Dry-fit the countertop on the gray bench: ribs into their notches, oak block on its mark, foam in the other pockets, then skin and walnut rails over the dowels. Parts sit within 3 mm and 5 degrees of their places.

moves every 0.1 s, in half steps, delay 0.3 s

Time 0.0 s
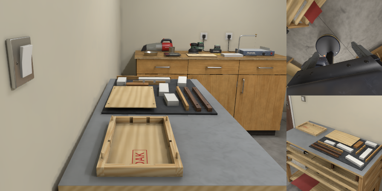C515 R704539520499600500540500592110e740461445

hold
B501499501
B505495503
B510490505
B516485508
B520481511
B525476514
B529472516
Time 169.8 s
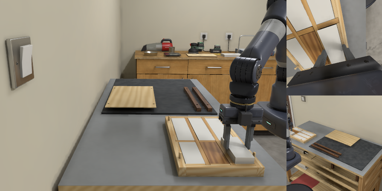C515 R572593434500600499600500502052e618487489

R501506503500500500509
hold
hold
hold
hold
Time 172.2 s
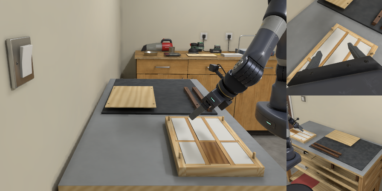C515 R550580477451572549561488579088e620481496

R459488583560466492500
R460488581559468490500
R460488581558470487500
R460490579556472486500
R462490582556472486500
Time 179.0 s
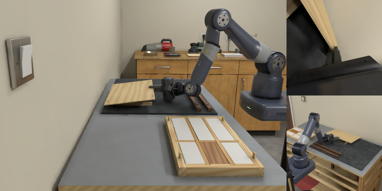C515 R509588594414512549486401500003e585500572

R502474501
R504448499
R508434495
R513436483
R525458456
R538480431501500504500
R547494419
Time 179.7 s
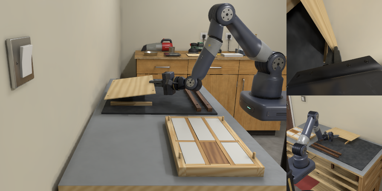C515 R510579593414512549486401500003e590493572

R547496417
R547498419
R547500417
R547500417
R547498417
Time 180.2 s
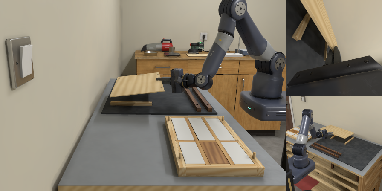C515 R519574575414511549487401500003e599488560

R546498417
R546498417
R547500419
R547500419
R547498417
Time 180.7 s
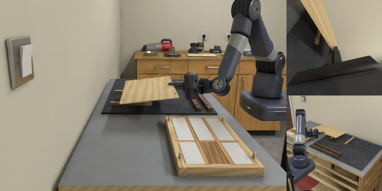C515 R532574552414511549487401500003e608489545

R547498417
R547498419
R547500419499498502500
R547498419
R547498417
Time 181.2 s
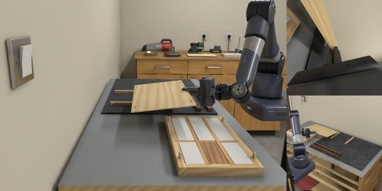C515 R545574529414511549487401500003e618492532

R546498417
R545500418
R547500419
R547498419
R547498419
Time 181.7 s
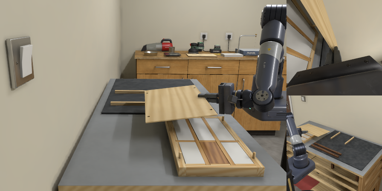C515 R557575505413511549487401500003e628498521

R545498418
R545498418
R544500420
R539514435
R529526451
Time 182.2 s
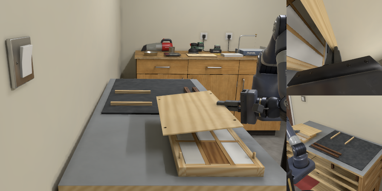C515 R569575485413511549487401500003e637508512

R515532471
R505532491
R502518501
R499504502
hold
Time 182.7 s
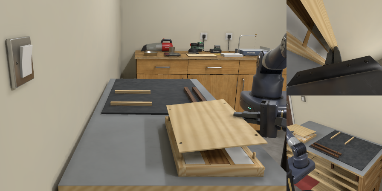C515 R578580466413511548487401500003e642522504

hold
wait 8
R499502504
R497508503
R497510503499498502500
R499508502
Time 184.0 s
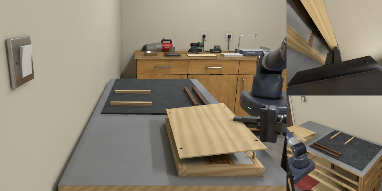C515 R578583466413511548487401499003e642524504

R501506503
R501506503
hold
hold
R500498500
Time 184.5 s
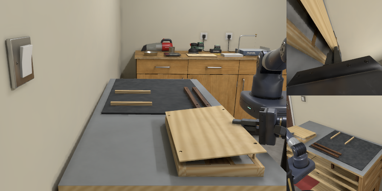C515 R578586466413511547488401500003e642526503

hold
hold
R501502503
R501506503
R499510502
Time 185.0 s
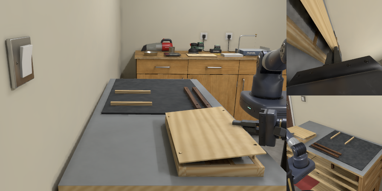C515 R578587466413511547487401500003e642527503

R499508502500500500510
R501506503
R501504503500500500511
hold
R501498503500500500506
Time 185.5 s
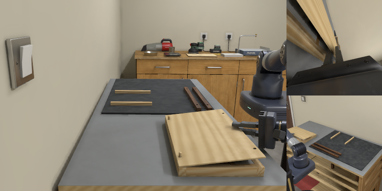C515 R578589466413511548487401500013e641528503

R503498503
R504498501500500500507
hold
hold
R501498503
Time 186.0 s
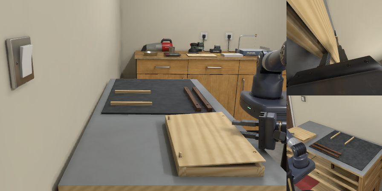C515 R578590466413511548487401499027e642528503

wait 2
R510498497
R517498494
R521498490
R520498492
R520498492
R520498492
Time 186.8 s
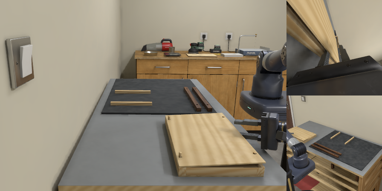C515 R580590465413511548487401499034e643529502

R521498490
R520496492
R515480495
R511458498
R506432507503500497500
